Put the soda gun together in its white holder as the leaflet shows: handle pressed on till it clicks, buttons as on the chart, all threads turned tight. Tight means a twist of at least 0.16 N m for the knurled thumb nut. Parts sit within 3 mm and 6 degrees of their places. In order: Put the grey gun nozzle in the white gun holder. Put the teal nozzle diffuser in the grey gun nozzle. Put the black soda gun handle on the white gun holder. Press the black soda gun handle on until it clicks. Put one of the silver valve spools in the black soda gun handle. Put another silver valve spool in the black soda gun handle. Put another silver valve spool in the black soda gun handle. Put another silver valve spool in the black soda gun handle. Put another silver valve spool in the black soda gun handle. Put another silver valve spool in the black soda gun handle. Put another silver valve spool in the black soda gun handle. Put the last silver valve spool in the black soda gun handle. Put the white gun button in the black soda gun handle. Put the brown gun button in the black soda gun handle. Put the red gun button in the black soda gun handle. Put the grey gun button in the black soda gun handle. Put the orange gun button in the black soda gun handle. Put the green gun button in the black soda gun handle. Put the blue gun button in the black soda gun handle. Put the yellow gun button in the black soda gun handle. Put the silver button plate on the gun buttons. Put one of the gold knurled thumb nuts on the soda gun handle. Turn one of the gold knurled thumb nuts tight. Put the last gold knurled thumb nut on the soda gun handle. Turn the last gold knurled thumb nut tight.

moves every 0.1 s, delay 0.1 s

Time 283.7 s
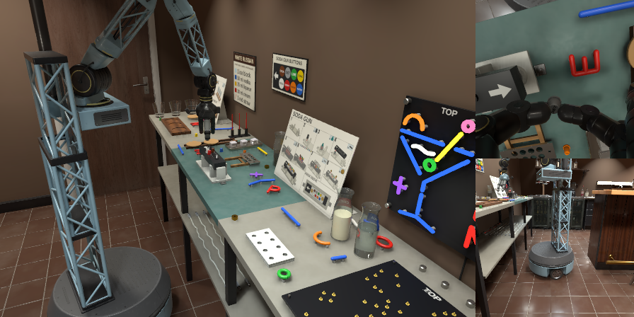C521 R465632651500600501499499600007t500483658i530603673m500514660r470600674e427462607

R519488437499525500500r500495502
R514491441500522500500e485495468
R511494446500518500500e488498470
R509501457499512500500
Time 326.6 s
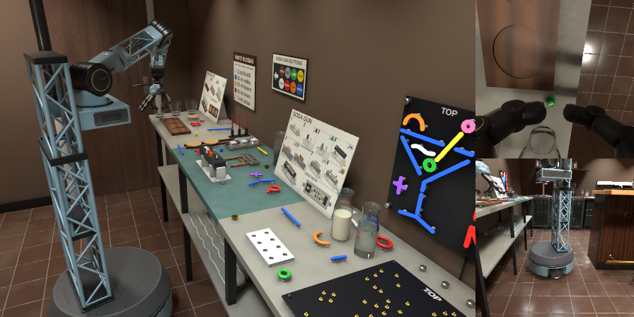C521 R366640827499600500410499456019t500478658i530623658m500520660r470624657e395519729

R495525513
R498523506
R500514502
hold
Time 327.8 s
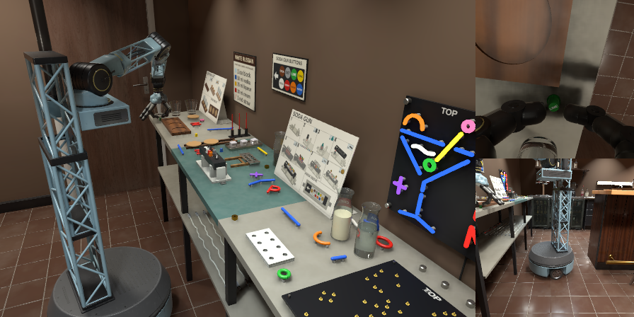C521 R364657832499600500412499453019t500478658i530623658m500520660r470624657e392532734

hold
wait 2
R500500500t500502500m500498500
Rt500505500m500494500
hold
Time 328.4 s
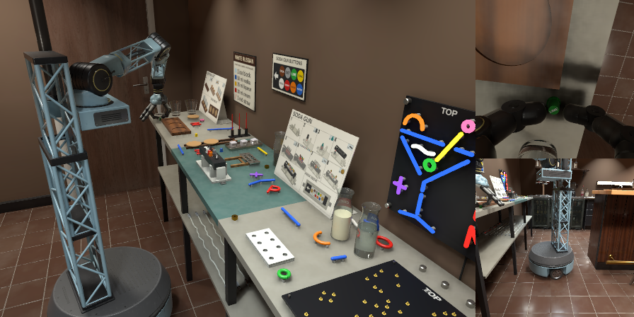C521 R364657832499600500412499453016t500479658i530623658m500518661r470624657e391532734

Rt500504500m500494500
Rt500504500m500494500
Rt500499500m500499499
Rt500500499i500500499m500497498r500499501
Rt500501498i500497503m500495496r500496504
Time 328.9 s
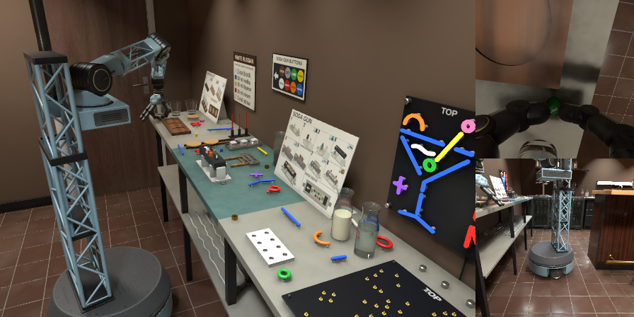C521 R364657832499600500412499453009t500482658i530623658m500514661r470624657e391532734

Ri500494505m500496498r500493506
Rt500503498i500495504m500496498r500492507
Rt500504498i500494505m500495498r500492506
Ri500492505r500493506
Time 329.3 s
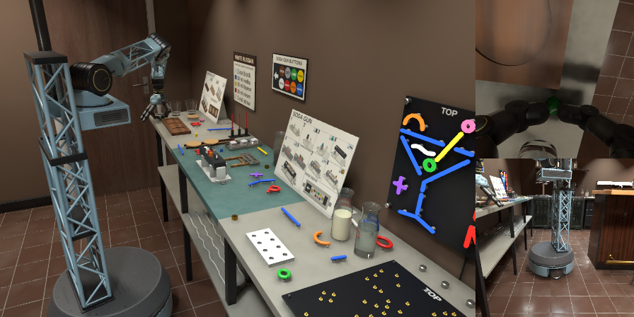C521 R364657832499600500412499453008t500482658i530617664m500513660r470618663e391532734

Ri500492505r500494505
R500498500i500493505r500497502
R500490500i500492505
R500482500
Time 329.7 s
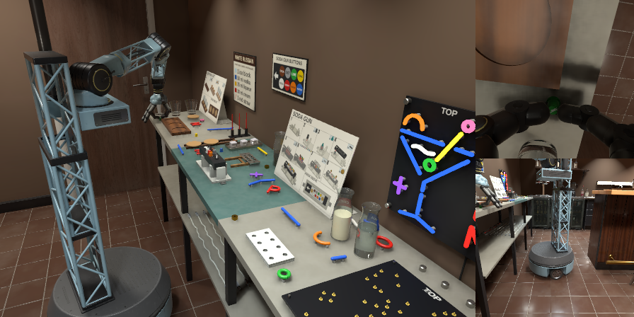C521 R364657832499600500412499453008t500482658i530608670m500513660r470609670e391531734

R500485499i500497502r500500499
R500494499i500497501r500501499
hold
hold
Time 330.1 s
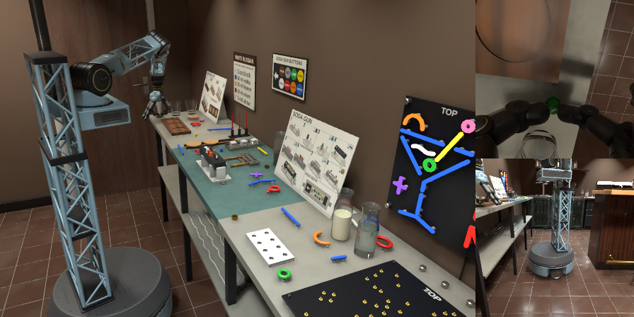C521 R364652832499600501412500453008t500482658i530602674m500513660r470603673e392528733

R500509499i500496501e501508502
R500517500i500495502e501514503
R500515500
R500505500
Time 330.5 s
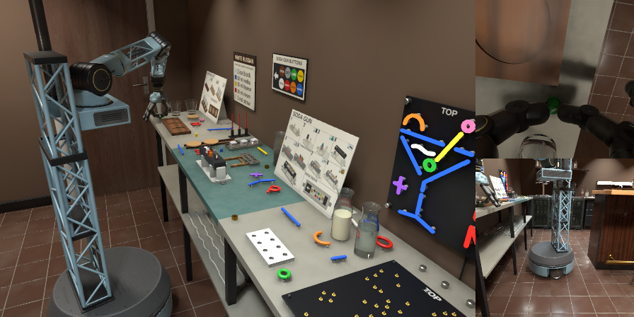C521 R364657832499600500412499453008t500482658i530597675m500513660r470603673e392532734

hold
hold
Rt500503499m500496499r500504498
Rt500501500m500499500r500501499
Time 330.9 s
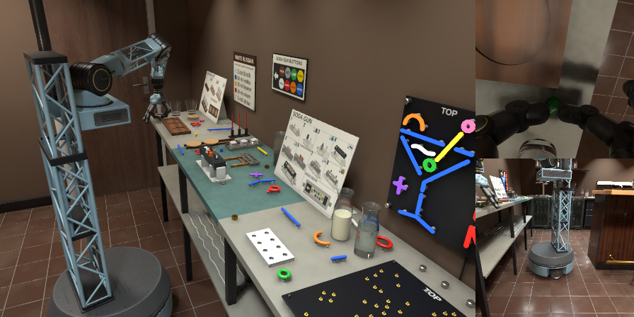C521 R364657832499600500412499453008t500482658i530596676m500513660r470603673e392532734

Rt500499500m500501500r500500499
Rr500499501
Rt500498500m500502500r500496503
Rt500498500m500502500r500497502
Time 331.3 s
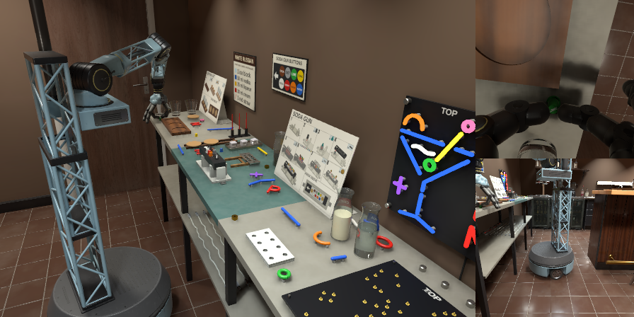C521 R364657832499600500412499453009t500481658i530596676m500514660r470604673e392532734

Rt500498500i500513493m500504500r500509494
Rt500499500i500520489r500515490
Ri500520488r500514490
Ri500516489r500514489
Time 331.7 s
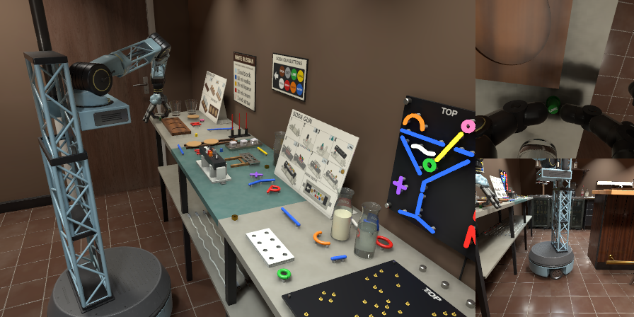C521 R364657832499600500412499453014t500480658i530610668m500517660r470610669e392532734

Ri500510492r500510492
Ri500507494r500509493
Ri500503497r500507495
Ri500504496r500505496
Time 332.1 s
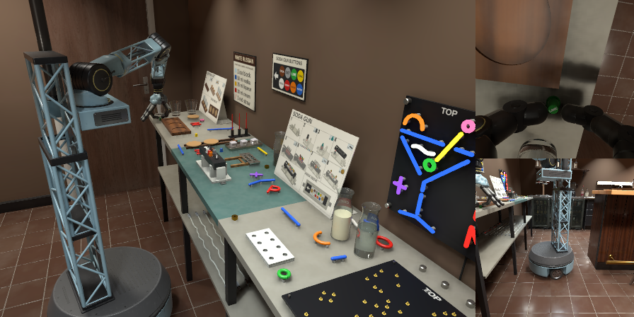C521 R364657832499600500412499453015t500479658i530621660m500518660r470618663e392532734

Rr500506495
hold
R501501499
R501502499
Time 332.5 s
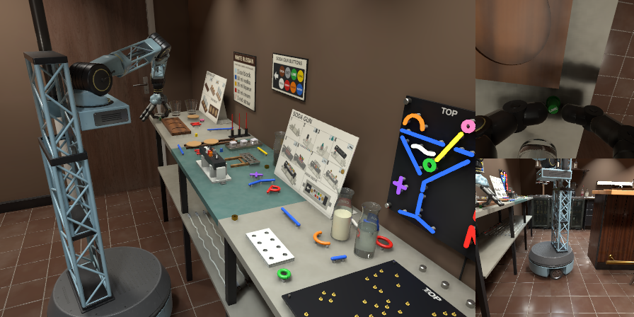C521 R364657832499600500412499453015t500479658i530621660m500518660r470624658e392532734

hold
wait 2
Rt500504500i500503497m500496500
Rt500505500m500495500
Rt500505500m500495500
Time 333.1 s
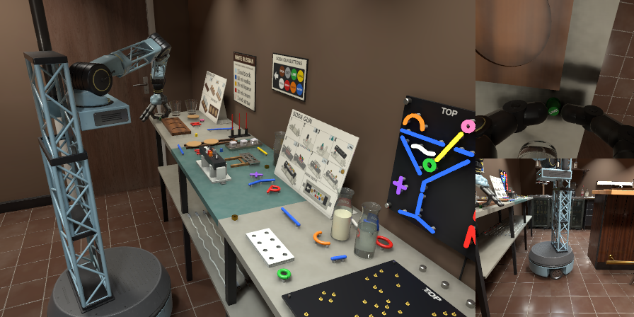C521 R364658832499600500412499453012t500481658i530621660m500516660r470624658e392532734

Rt500499500m500499500
Rt500500499i500503497m500497498r500499500
Rt500502498i500499500m500495497r500496503
Ri500497503r500494505
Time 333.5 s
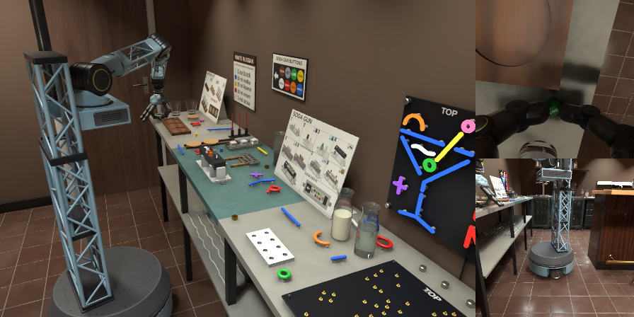C521 R364658832499600500412499453009t500482658i530619662m500514660r470619662e392532734

Ri500497503r500496503
Rt500503498i500498502m500496498r500498502
Rt500504498i500496503m500495498r500498502
Ri500495503r500498501
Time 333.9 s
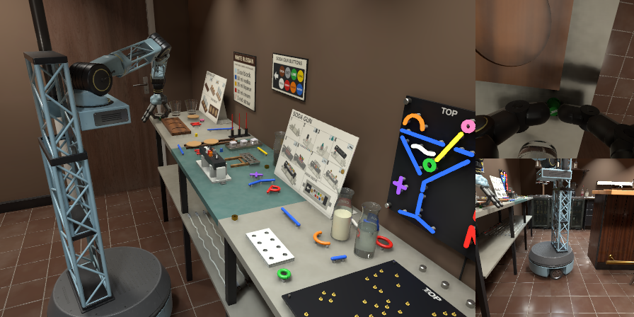C521 R364658832499600500412499453008t500482657i530614666m500514660r470613667e392532734

R500492499i500495503r500496502
R501479498i500495503r500498501
R505467493500504500500i500492505r500501499
R511463484500510500500
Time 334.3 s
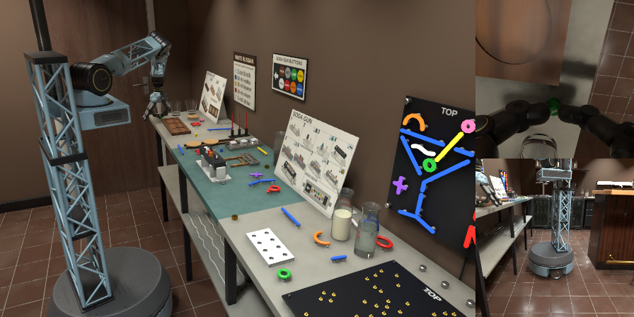C521 R365650831499600501411500455008t500482658i530607670m500514660r470604673e393526732

R520467473500518500500
R527477462499524500500i500496502
R532486455499529500500e523461472
R534492453499531501500e521464471
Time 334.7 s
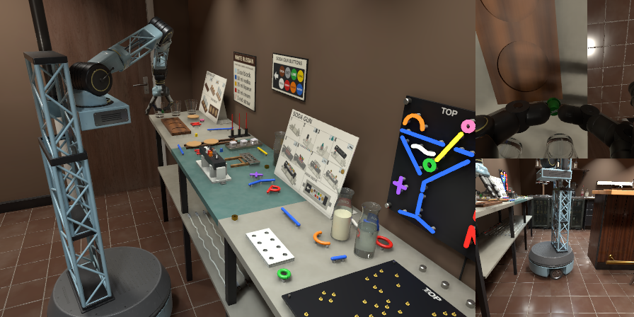C521 R375640817500600501401500485008t500482658i530601674m500514660r470603673e401508722

R534495453499532501500i500498501r500505497e517465471
R533496454499533501500e512467473
R531495456499533500500e508469475
R530496457499533500500
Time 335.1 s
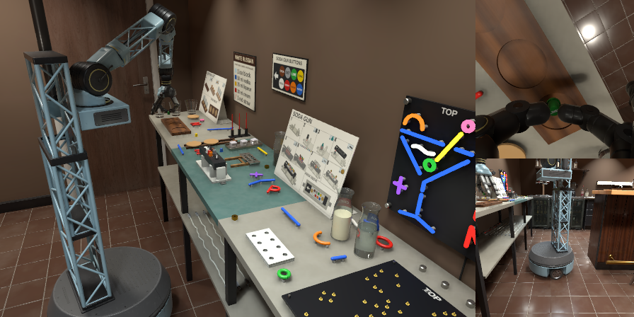C521 R389638798500600501405500532008t500482658i530599675m500514660r470607671e406494711

R529496458499532500500
R527496459499532501500
R526496459499532501500
R524496459499532500500
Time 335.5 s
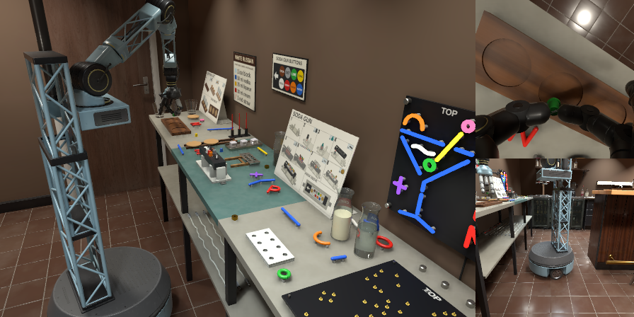C521 R400637781500600501430499572008t500482658i530599675m500514660r470608670e407483701

R522496460499532500500
R521496460499533500500
R521497460500533500500
R520497460500532500500
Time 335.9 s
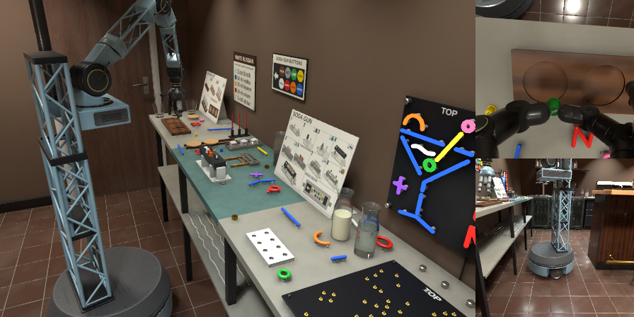C521 R410635764501600501471499596008t500482658i530599675m500514660r470608670e404474694

R519496460499532500500
R520496460499532501500
R520497461499532500500
R520497461499532500500
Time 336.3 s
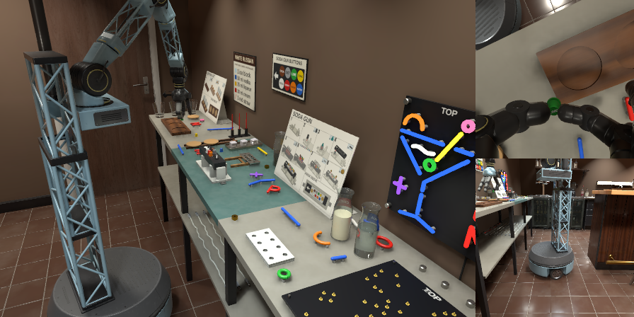C521 R418634748501600501517499598008t500482658i530599675m500514660r470608670e402467688

R518497462499532500500
R519496462499532500500
R519497461499532500500
R519496462500532500500
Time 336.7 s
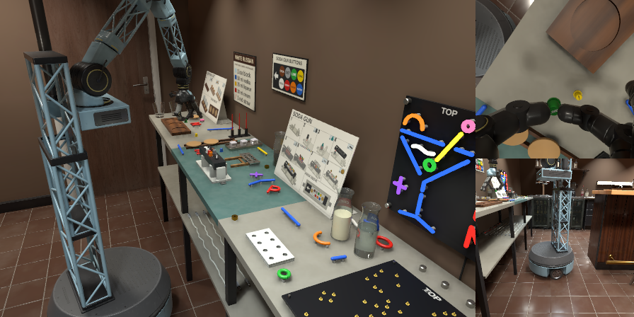C521 R426632732501600500560500580007t500483657i530599675m500513660r470608670e400462682

R519497462500532500500
R519497462500532500500
R520497462499533500500
R519497461499533500500
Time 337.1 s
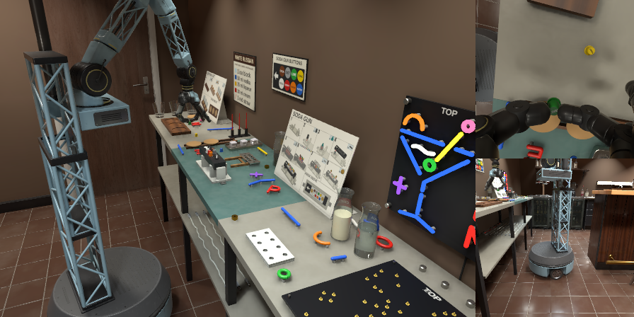C521 R434631717501600500590500544007t500483657i530599675m500513660r470608670e400459677

R519496461500532500500
R519496461500532500500
R520496461500532500500
R520497461499532500500
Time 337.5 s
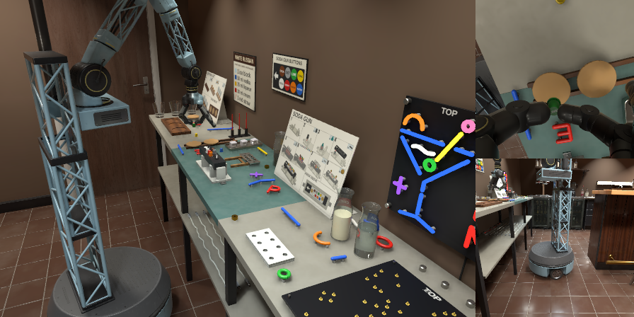C521 R442630701500600500600500498007t500483658i530599675m500513660r470608670e402456671

R520497460499532500500
R520497460500532500500
R520497459500533500500
R520496458500533500500
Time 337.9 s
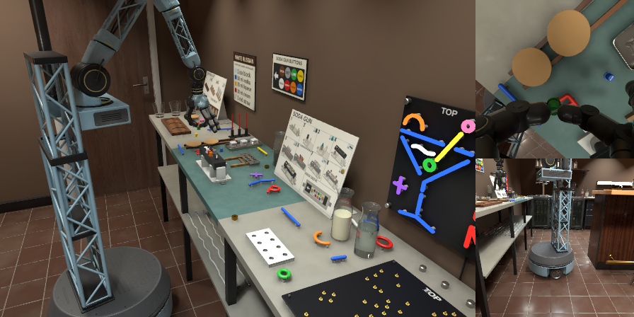C521 R450628684500600500588500453007t500483658i530599675m500513660r470608670e404455665

R519496457499532500500
R518496456499532500500e507498485
R517497455499532500500e508499484
R517497453500532500500e508499485
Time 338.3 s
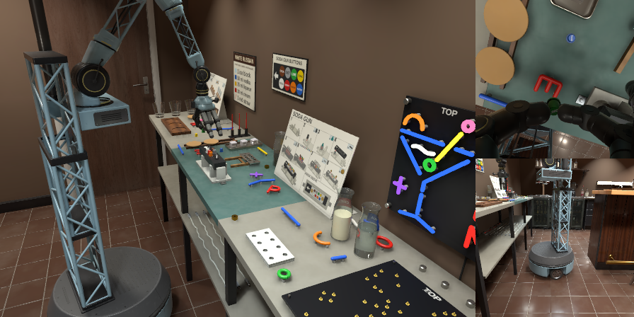C521 R458627666499600499557500418008t500483658i530599675m500514660r470608670e407454659

R516496451500532500500
R516496450499533499500
R516496448499533500500
R517496446500532500500
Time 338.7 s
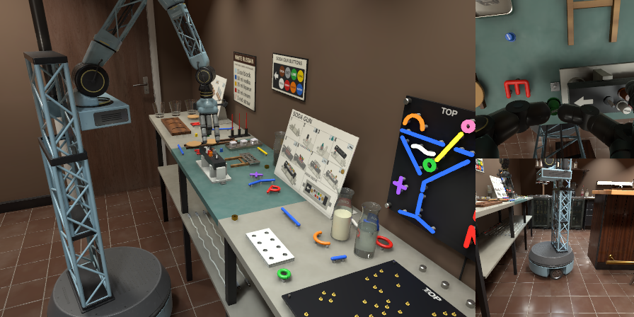C521 R464625646499600500513500401008t500483658i530599675m500514660r470608670e410454653

R518496444500532500500
R518496442499531500500
R517501446499528500500
R515509453499524500500
